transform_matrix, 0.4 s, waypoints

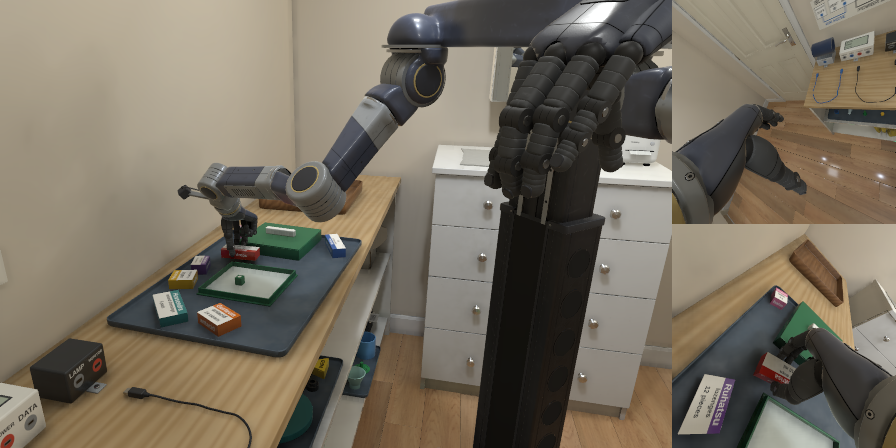R 363 -566 44, 0 1 -100, -66 -76 -1, 32, tips 15 21 125, 24 67 126, 7 69 125, -10 40 61, -21 39 55. L 383 389 460, 0 0 -100, -100 0 0, 96, tips 15 12 123, 21 -106 124, 4 -106 125, -13 -107 122, -28 -104 102. Base. Camera 701 631 542, -44 -83 -33, -88 47 0
right matrix: 0.755 -0.655 0.003 0.363 -0.655 -0.755 0.005 -0.566 -0.001 -0.006 -1.000 0.044; gripper: 0.032; thumb: 0.015 0.021 0.125; index: 0.024 0.067 0.126; middle: 0.007 0.069 0.125; ring: -0.010 0.040 0.061; little: -0.021 0.039 0.055
left matrix: 0.000 -1.000 -0.003 0.383 -1.000 0.000 -0.001 0.389 0.001 0.003 -1.000 0.460; gripper: 0.096; thumb: 0.015 0.012 0.123; index: 0.021 -0.106 0.124; middle: 0.004 -0.106 0.125; ring: -0.013 -0.107 0.122; little: -0.028 -0.104 0.102
base: 0.000 0.000 0.000

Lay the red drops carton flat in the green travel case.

right matrix: 0.737 -0.676 0.004 0.377 -0.676 -0.737 0.003 -0.491 0.001 -0.005 -1.000 0.076; gripper: 0.017; thumb: 0.017 0.033 0.123; index: 0.023 0.060 0.124; middle: 0.006 0.064 0.124; ring: -0.010 0.041 0.057; little: -0.021 0.040 0.053
left matrix: 0.000 -1.000 -0.002 0.383 -1.000 0.000 -0.001 0.390 0.001 0.002 -1.000 0.460
